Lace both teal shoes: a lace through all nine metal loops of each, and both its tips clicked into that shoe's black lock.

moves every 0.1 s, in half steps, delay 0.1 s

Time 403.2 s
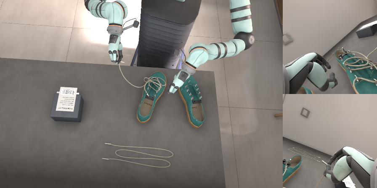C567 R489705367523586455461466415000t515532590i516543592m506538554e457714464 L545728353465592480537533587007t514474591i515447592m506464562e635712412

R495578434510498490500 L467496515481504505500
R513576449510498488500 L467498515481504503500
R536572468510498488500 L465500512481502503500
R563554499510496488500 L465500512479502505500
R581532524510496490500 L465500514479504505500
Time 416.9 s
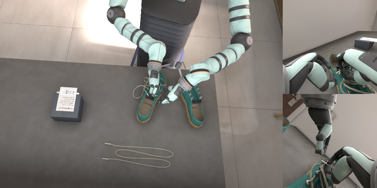C567 R528731347492584446484445418000t515531590i516543591m506538553e485713446 L536728345443580520535502594007t514475591i515447592m505464562e628703403

hold
hold
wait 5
L491506507489496496500
L482516509481492495500
L480518511484492497500
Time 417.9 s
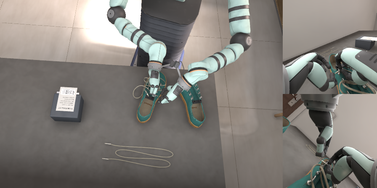C567 R528731347492584446484445418000t515531590i516543591m506538553e485713446 L535729345444582514534507594007t514475591i515447592m505464562e628703403

L482514509490496498500
L489506504494498499500
hold
L500498502
hold
Lt500497500i500503500
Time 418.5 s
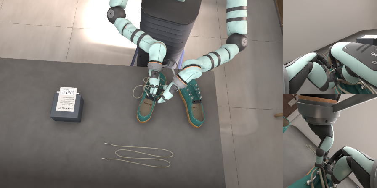C567 R528731347492584446484445418000t515531590i516543591m506538553e485713446 L532733345445583507531513594007t514475591i515447592m505464562e625707406

L499498504502500498500t500495500i500505500
L500498502504500499500i500506500
Li501506500
L500496502t500502500i501506500
Li501506499
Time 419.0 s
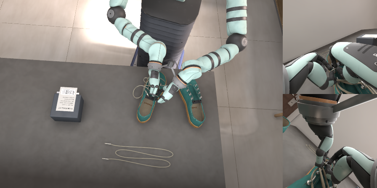C567 R528731347492584446484445418000t515531590i516543591m506538553e485713446 L532733345445583509531511595000t514471591i516454592m505464562e625707405

Li500506498
Li500505498
Lt500497499i500502499
Lt501493497i501504497m500500499
Lt501490496i501506496m500500497
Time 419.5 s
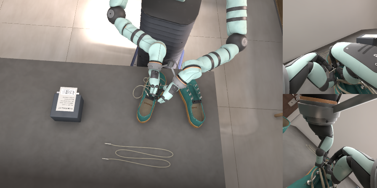C567 R528731347492584446484445418000t515531590i516543591m506538553e485713446 L532733345445583509531511595000t514471590i516458591m505464562e625707405

Lt501491496i501507495
R500496502502500500500t500502499i500499499m500500501 Lm500500497
R500496502504502499500t500498500i499506500m499500504 Lm501500497
Rt500495501i499510500m500497507
R500496502t500494501m500499507 Lt501492497m500500497
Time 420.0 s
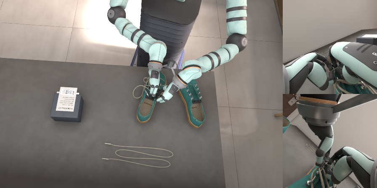C567 R528731347492585448483447417000t515530590i516546591m505538555e485713446 L532733345445583509531511595000t515469590i518458591m505464557e625707405

R501490506t500495501
R500482510498500498500t500496500m500501503
R504480511497500491500t500498500 Li500508495m500500498
R509482508494500487500t500501500 L504496503
R511488504491500482500 L514500498
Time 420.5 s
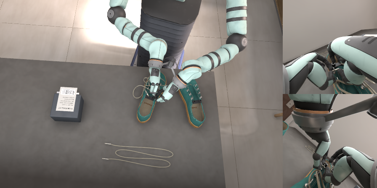C567 R529727348497584446480446418008t515524591i515553591m506537562e485714447 L532733345445583509531511595000t514469590i517459591m505464554e625707405

R512492502489500480500 L528500493500502498500t502492496m500499499
R512494500489498480500 L530494493496502489500
R513494498491498480500e500502502 L523488494492500478500
R511494498491500480500e502502502 L519482497489500472500
R508496499489500480500e503506505 L514478498487502467500
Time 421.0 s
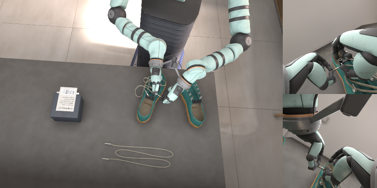C567 R533726347513578439469444423007t515526591i515553591m506537562e486716448 L539731343457590504533511594000t514469590i516459591m505463553e628703403

R508496499489500480500 L513480498488502465500
R508494499493500483500 L510480500489502470500e489468480
R506496501496500489500 L508486501493500483500
L504492501499500494500
R500496502 L500496502
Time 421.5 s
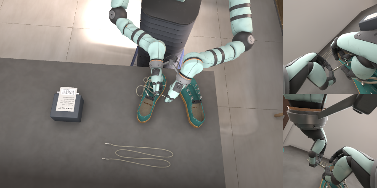C567 R535726347522572434462444426007t515526591i515553591m506537562e487718450 L542729342477597497536511592000t514469590i516459591m505463553e627697400

hold
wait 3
L497498504
R497496504
hold
hold
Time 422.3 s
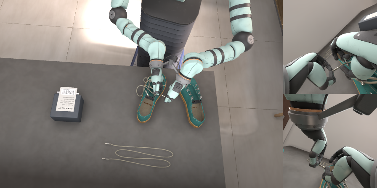C567 R535726347522572434462444426007t515526591i515553591m506537562e487718450 L542729342477597498536511592000t514469590i516459591m505463553e626697400

hold
R506498501505506507500
R511500498508514515500
R513502496509516518500
R513502494509516516500
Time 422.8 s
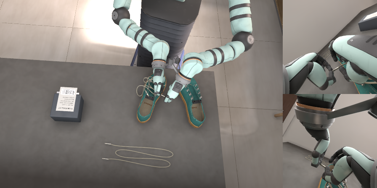C567 R536726346513576436462444426007t515526591i515553591m506537562e490718449 L542729342477597498536511592000t514469590i516459591m505463553e626697400

R509506493508512512500
R505510493505508507500t500502500i500498501
R501504496504504503500t500504500i500495501
R498498500504500499500
Rt500503500i501494500
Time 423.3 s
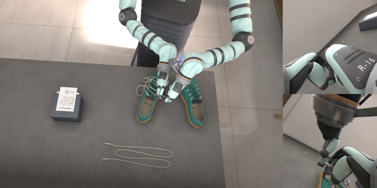C567 R538729344502581441460446426002t515528591i515549592m506537562e499715445 L542729342477597498536511592000t514469590i516459591m505463553e626697400

R499496504t500498499i501494499
Ri501494499
Rt500501499i500498499
Rt501506498i501497497m500500498
Rt501509497i501495496m500500497 L500496502
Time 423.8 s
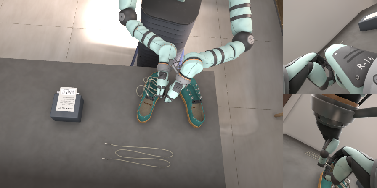C567 R538729344503581441460447426000t515529590i516543591m506537562e499715445 L542729342477597498537511592000t514469590i516459591m505463553e626697400

hold
Ri501495498m500500497
Rt500505498i501496498
Rt500503499i500497499m500500497
hold
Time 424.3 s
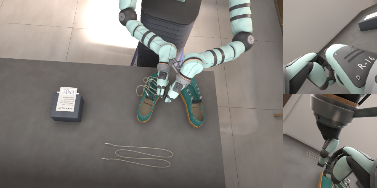C567 R538729344503581441460447426000t515531590i517543591m506537558e499715445 L542729342477597498536511592000t514469590i516459591m505463553e626697400

Rt500504499i500496498m500500497
Rt500503499i501497499
hold
hold
L499496504502500498500t501496498i501504497
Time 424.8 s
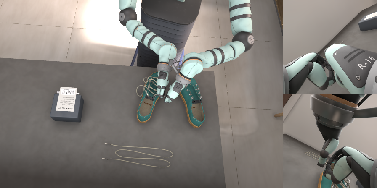C567 R538729344503581441460447426000t515531590i517543591m506537555e499715445 L542729342477597498536511592000t514469590i516459591m505463553e626697400

Lt499500500i500501500
L498496502502500498500t500501500i500499500
L500494502t500502500i500498500
Rt500504499 L508488499t500503500
L517480497t500503500i499497500
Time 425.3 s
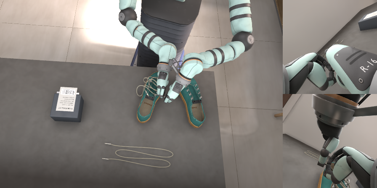C567 R538729344503581441460447426000t515531590i517543592m506537554e499715445 L543728342478598500537508593000t514471591i516457592m505463553e627696399

Ri500496498 L528478491501500504500t500507501i498490500m500501504
R500494502 L537482488502500511500t500504500m500501506
R500482502 L534490490504502511500t500501500m500500506
R499466504t501503498i501497498 L526496492505502509500t501499499m500500505
R497448504500500502500i500498498m500500501e496484489 L513496496
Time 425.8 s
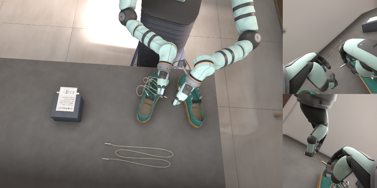C567 R538725344503581441460447426000t515531591i516543592m506537554e499715445 L551725339471596503537509593007t514475591i515447592m505464560e634695400

R493436503497500504500t501502499i500497498m500500502e492482486 Lm500500502
R489424504493498507500e488482486
R485418508490496510500e482484487 L499498504m500500501
R485412508488496512500e480480486
R485412508486496512500e480476484
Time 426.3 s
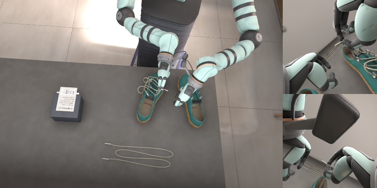C567 R535707345499577437465440428000t515531590i516543592m506537556e496711442 L551725339471596503537509593007t515475590i515446592m505464562e634695401

R483414507486496512500e478476486
R483420507488496510500e480476484
R487438506490498509500e484478487
R491458505493498505500e482478489
R495478503e485484491
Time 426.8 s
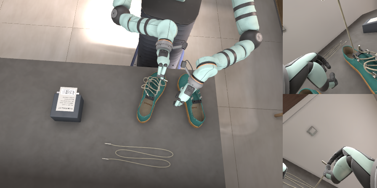C567 R531687345494569428474430434000t515531590i516543592m506537556e490704438 L552725339471596503537509593007t515475590i515446592m505464562e634695401

R497492504500500502500
hold
hold
hold
Le508468489
Le516436480
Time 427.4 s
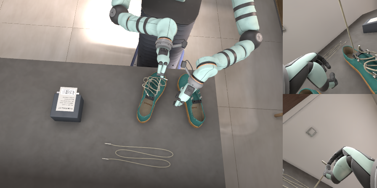C567 R531686345494569428474429434000t515531590i516543592m506537556e489704438 L551725339470595503537509593007t515475590i515446592m505464562e635692400

Le512426480
Le505428481
Le499428484
Le492430485
Le488430488
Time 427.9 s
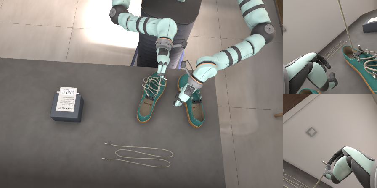C567 R531686345493569428474429434000t515531590i516543592m506537556e489703438 L551725339470596502537509593007t515475590i515446592m505464562e637672395

Le482434489
Le477436492
L500496502500500500500e477450494
Le486474498
hold
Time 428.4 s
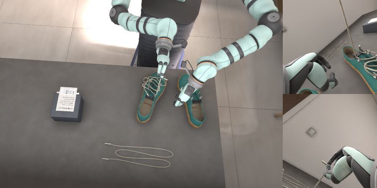C567 R531686346494569428474429434000t515531590i516543592m506537556e489704438 L552725338470595502537509593007t515475590i515446592m505464562e634658393

R500496502
hold
hold
R494504497501498508500 L498498502498504502500
R492514488505494519500 L496498497493510503500
R491520480507492528500 L497498493489512504500
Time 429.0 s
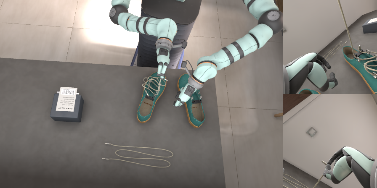C567 R531687344491570429479429433000t515531590i516543592m506537556e487702437 L551725338469595502539510592007t515475590i515446592m505464562e634659394

R490524478509492532500 L497500491489512506500
R490524478509492532500 L497502491489514506500
R490524478509492532500 L497500491489514504500
R487524480509492532500t500503498 L497500491489514504500
R489524480507492532500 L495500493489514506500
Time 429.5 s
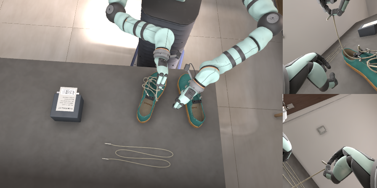C567 R528695337474570433505432427000t515531590i516543592m506537556e484696435 L551726335465594497549521584007t515475590i515446592m505464562e634661394

R491522484507492532500t500504498i501496498m500500499e494470489 L495500493489514506500
R492520488509492532500 L495502493489514506500
R495516495509492532500 L495502493489514506500
R496516499509492532500t500503499i500498499 L497502493489514506500
R497514504509492532500m500500501 L495500493489514504500
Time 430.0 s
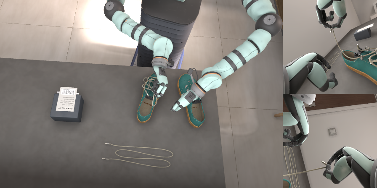C567 R525701334460565436528442424000t515531590i516543592m506537555e484691433 L550727332459591493558532575007t515475590i515446592m505464562e632662393

R501514508509492532500 L495502493489514504500
R500512510509492532500t500502499 L495502491491512507500
R502510513511492532500i501497498 L495504493491514507500
R505508517511492532500e497484493 L495502491489514504500
R505508519509492532500e497486495 L495504491489514504500
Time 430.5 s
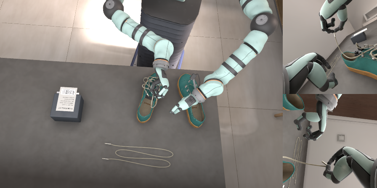C567 R525706335444554437551463422000t515531591i516543592m506537556e483687432 L548729328453588490566543562007t515475590i515446592m505464562e625661392

R505510521509492532500e498490498 L495504493489512506500
R505512521509492532500e500490498 L493504493489512506500
R505518521509492532500 L493504491489514504500
R503524519509492530500 L493504491489514504500
R503534517506494525500 L493506493489512506500
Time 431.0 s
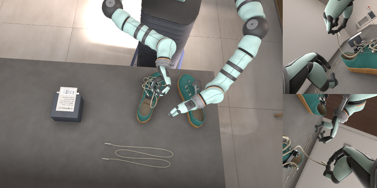C567 R526709340435542436564485425000t515531591i517543592m506537556e482686431 L547730325448584488571551549007t515475590i515446592m505464562e620665391

R502544513505496517500 L493506493489512506500
R501544508503498509500 L495506491489512504500
R499538504 L497504493491512505500
R499524504500500500500 L496500497493508503500
hold
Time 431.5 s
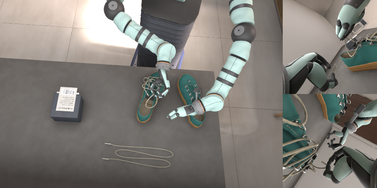C567 R527721342432534435568498427000t515531591i517543592m506537556e484690432 L545733321442580487573559534007t515475590i515446592m505464562e612676392

R499498504
hold
hold
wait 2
L501494506
hold
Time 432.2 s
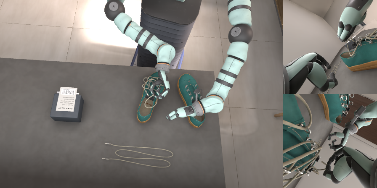C567 R527722342432534436568498427000t515531591i517543592m506537556e485690432 L545733321442580486573559534007t515475590i515446592m505464562e612676392

hold
L499496506
hold
R498498502498500502500
R498502502491500503500
R499506504489500504500
hold
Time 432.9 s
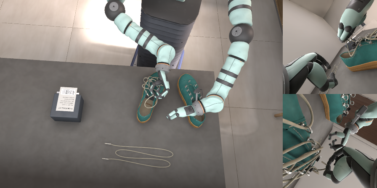C567 R527723342431531434568496427000t515531590i517543592m506537556e485692433 L545733321442580486573559534007t515475590i515446592m505464562e613676392

R500498502498500502500
hold
R499496504
hold
hold
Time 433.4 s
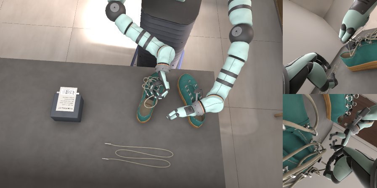C567 R527723342431529434568495427000t515531591i517543592m506537556e485692433 L545733322442580486573559534007t515475590i515446592m505464562e613676392

R500498502
R500500502
R499502504
R499504504
R499504504
R499504504
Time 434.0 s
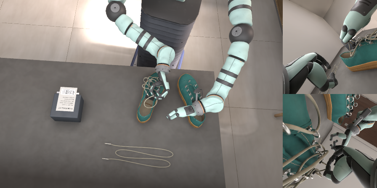C567 R527724342431529434568495427000t514531590i517543592m506537556e486693433 L545733322442580486573559534007t515475590i515446592m505464562e613676392

hold
R498500502
Re503494496
Rt502503498
hold
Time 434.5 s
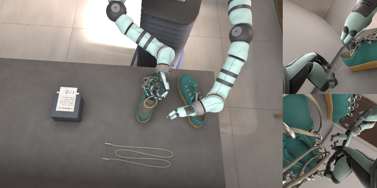C567 R527725342431529434568496427000t514531590i517543592m506537556e486693433 L545733322442580486573559534007t515475590i515446592m505464562e612676392

Rt502505498i500496498
R498500502t502506498i500495497m500500498
R498504502t502506497
R499508504m500500498
R500508502i501494496m500501498
